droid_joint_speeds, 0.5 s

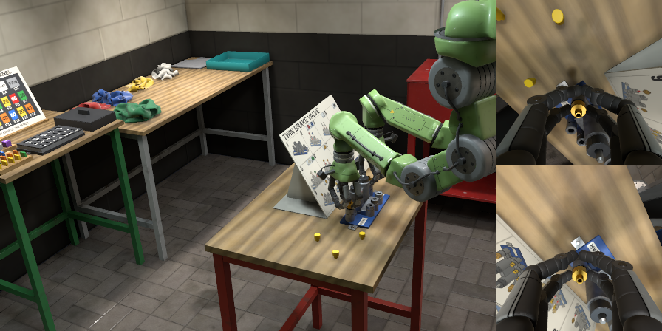R joints -3 -25 49 88 122 145 -21, 407 -184 66, 0 0 -100, -82 57 0, 0, tips 18 -9 143, 18 7 142, -18 18 147, -18 -18 146. L joints -27 -17 56 68 128 137 -59, 426 21 66, 0 0 -100, 83 -56 -1, 0, tips 19 9 142, 18 -4 141, -18 -18 146, -18 17 146. Torso joints 805. Base. Camera -116 1402 882, 49 -77 -41, -86 -50 -9

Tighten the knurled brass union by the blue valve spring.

[-0.01, 0.03, -0.08, 0.08, -0.04, 0.05, 0.44, 0.77, 0.000, -0.021, 0.006, 0.000, 0.026, 0.006, 0.000, 0.032, 0.009, 0.000, -0.031, 0.009, 0.00, 0.01, 0.05, -0.09, 0.02, -0.03, -0.44, 0.76, 0.000, 0.028, 0.009, 0.000, -0.042, 0.014, 0.000, -0.045, 0.015, 0.000, 0.044, 0.015, 0.000, 0.000, 0.000, 0.000]
